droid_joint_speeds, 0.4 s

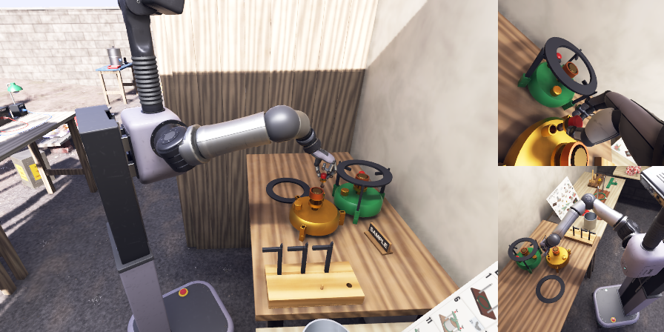R joints 118 43 47 97 68 70 -77, 569 -234 185, 0 -1 -100, 71 -71 1, 15, tips 12 24 104, 20 52 105, 6 53 105, -8 36 47. Torso joints 814. Base. Camera -122 -831 697, 46 75 -48, 85 -53 -1

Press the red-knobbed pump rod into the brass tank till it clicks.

[-0.02, -0.01, -0.01, -0.01, -0.01, -0.01, 0.01, 1.00, -0.001, -0.017, 0.008, 0.001, 0.010, 0.002, -0.001, 0.005, 0.002, 0.000, 0.000, 0.000, 0.000, 0.000, 0.000, 0.000]
